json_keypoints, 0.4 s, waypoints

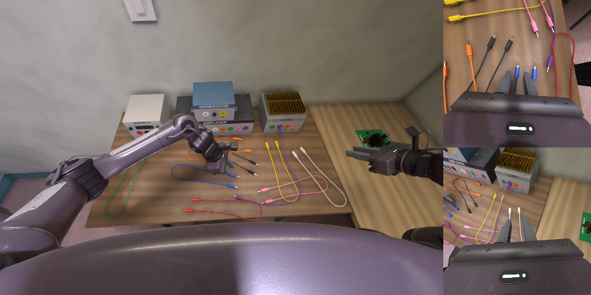R 385 -456 987, 65 30 -70, 42 -91 0, 24. L 409 -58 837, -12 -48 -87, -97 23 0, 26. Base. Camera 123 -6 1476, 53 -3 -85, -6 -100 0
{"right": {"points": [306.5, -492.3, 1070.7, 375.2, -436.0, 987.1, 393.9, -476.0, 987.1]}, "left": {"points": [423.2, 0.4, 940.6, 386.4, -52.3, 836.7, 431.5, -63.2, 836.6]}, "base": [0.0, 0.0, 0.000]}

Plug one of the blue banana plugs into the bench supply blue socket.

{"right": {"points": [306.5, -492.4, 1070.7, 375.2, -436.1, 987.1, 393.9, -476.1, 987.1]}, "left": {"points": [422.6, -3.0, 902.0, 385.0, -55.2, 798.1, 430.1, -66.4, 797.8]}}
